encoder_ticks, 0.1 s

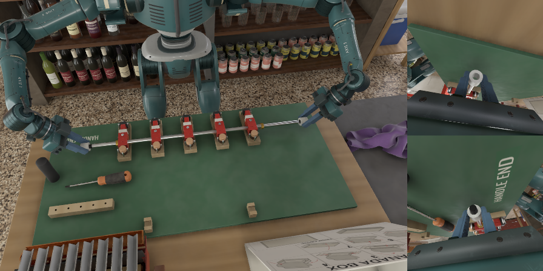R joints 57 71 -71 83 -60 73 90, 440 -352 869, -1 60 -80, -100 -1 0, 27. L joints 88 73 -113 75 -44 70 76, 436 406 868, 1 -61 -80, 100 0 0, 26. Torso joints 391. Base. Camera 1061 -48 1655, -61 9 -79, 15 99 0
2700,2857,1238,2996,1362,2880,3076,27,3053,2873,758,2904,1551,2841,2912,26,391,0,0,2048

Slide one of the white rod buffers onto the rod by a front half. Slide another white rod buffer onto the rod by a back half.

2730,2839,1195,3070,1341,2822,3157,0,3054,2873,758,2904,1551,2842,2912,1,390,0,0,2048
